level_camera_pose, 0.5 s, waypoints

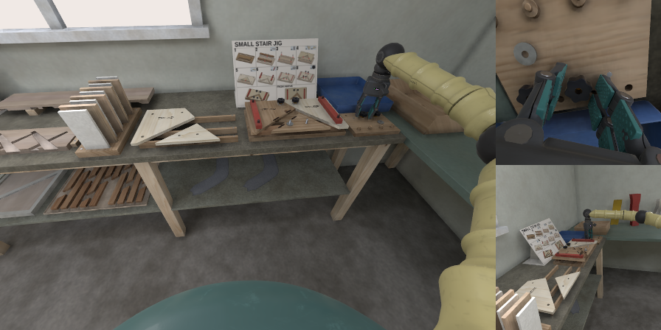R 530 462 804, 1 100 0, -93 1 37, 42. Base. Head -2 45. Camera 493, 0 71 71, 100 0 0
R632615451501600500407501537042 B500500500 E500500

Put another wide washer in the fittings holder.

R633612451501600500409501540042
